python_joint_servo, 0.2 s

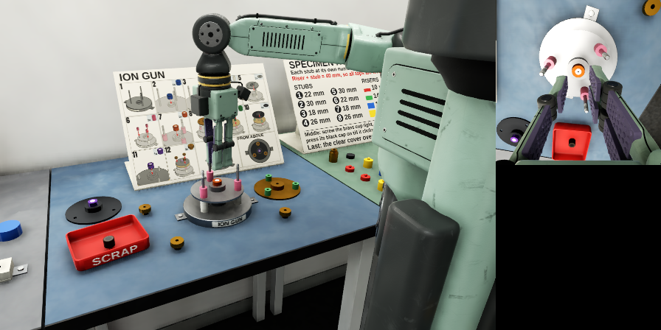R joints 41 108 -79 107 110 -94 -42, 666 122 127, 0 0 -100, -93 -36 0, 26. Torso joints 597. Base. Camera -15 299 418, 86 -31 -40, -34 -94 1
arm.servo_j([0.724, 1.888, -1.384, 1.876, 1.929, -1.643, -0.741])
arm.gripper.move(0.026)
torso.move(0.597)
base.move(0.000, 0.000, 0.000)

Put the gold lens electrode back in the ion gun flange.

arm.servo_j([0.744, 1.902, -1.352, 1.853, 1.951, -1.674, -0.752])
arm.gripper.move(0.041)
